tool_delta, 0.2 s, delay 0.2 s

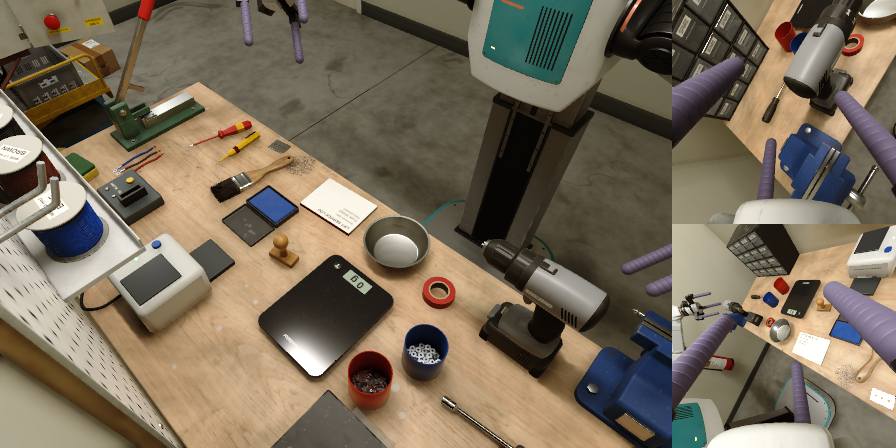R -115 419 811, 13 41 -90, -98 -11 -19, 116. L 400 526 297, -82 55 -14, 4 30 95, 116. Camera 771, -3 77 64, 100 4 0

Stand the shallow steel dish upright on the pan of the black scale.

R495490513499498503460
